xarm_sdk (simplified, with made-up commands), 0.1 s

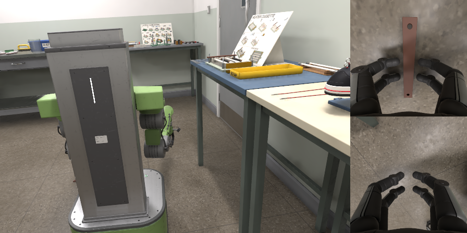R 522 -280 247, 0 0 -100, -94 35 0, 17, tips 18 -16 146, 18 16 146, -18 17 146, -18 -17 147. L 526 364 -2, 0 1 -100, -99 17 0, 33, tips 18 25 131, 18 -24 131, -18 -24 131, -18 24 131. Base. Camera -1078 -247 1055, 94 -5 -35, -8 -100 -6
right.set_servo_cartesian([521.7, -280.1, 246.6, 180.0, 0.2, -110.4])
right.set_gripper_position(113)
right.move_thumb(18.2, -16.4, 146.4)
right.move_index(18.4, 16.4, 146.2)
right.move_middle(-18.4, 16.7, 146.4)
right.move_ring(-18.4, -16.6, 146.7)
left.set_servo_cartesian([526.1, 364.5, -2.1, 179.7, 0.3, -99.6])
left.set_gripper_position(222)
left.move_thumb(18.4, 24.6, 130.9)
left.move_index(18.4, -24.4, 130.6)
left.move_middle(-18.4, -24.4, 130.7)
left.move_ring(-18.4, 24.5, 130.8)
base.move(0.0, 0.0, 0.0)

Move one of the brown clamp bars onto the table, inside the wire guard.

right.set_servo_cartesian([521.7, -280.1, 246.3, 180.0, 0.2, -110.4])
right.set_gripper_position(114)
right.move_thumb(18.2, -16.5, 146.4)
right.move_index(18.4, 17.2, 146.2)
right.move_middle(-18.4, 16.8, 146.3)
right.move_ring(-18.4, -16.9, 146.3)
left.set_servo_cartesian([526.3, 364.6, -3.0, 179.9, 0.3, -99.6])
left.set_gripper_position(209)
left.move_thumb(18.4, 21.6, 130.8)
left.move_index(18.4, -21.9, 130.5)
left.move_middle(-18.4, -21.9, 130.6)
left.move_ring(-18.4, 22.0, 130.7)
